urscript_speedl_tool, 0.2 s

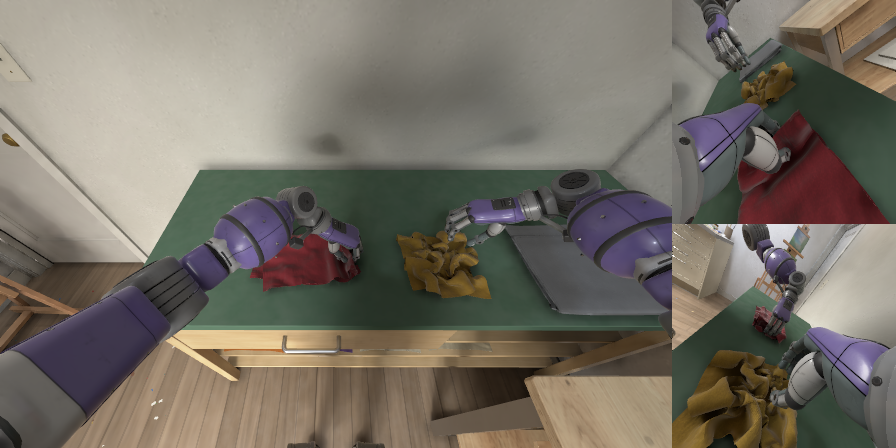R 306 483 377, -25 97 6, -94 -26 21, 36, tips 15 21 124, 21 72 125, 4 72 125, -13 73 122. L 22 569 373, 1 100 0, -100 1 -1, 0, tips 17 -50 119, 21 -63 125, 5 -61 124, -12 -57 122. Base. Head 0 49. Camera 718, 0 75 66, 100 0 0

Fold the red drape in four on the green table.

speedl(in_tool([0.000, 0.000, 0.000, 0.00, 0.00, 0.00]), a=5) # right
rq_move(160) # right
set_thumb([0.000, 0.000, 0.000]) # right
set_index([0.000, 0.000, 0.000]) # right
set_middle([0.000, 0.000, 0.000]) # right
set_ring([0.000, 0.000, 0.000]) # right
speedl(in_tool([0.000, 0.027, -0.059, 0.11, 0.00, 0.00]), a=5) # left
rq_move(255) # left
set_thumb([0.000, 0.000, 0.000]) # left
set_index([0.000, 0.000, 0.000]) # left
set_middle([0.000, 0.000, 0.000]) # left
set_ring([0.000, 0.000, 0.000]) # left
set_base([0.000, 0.002, 0.00])
set_head([0.00, 0.00])
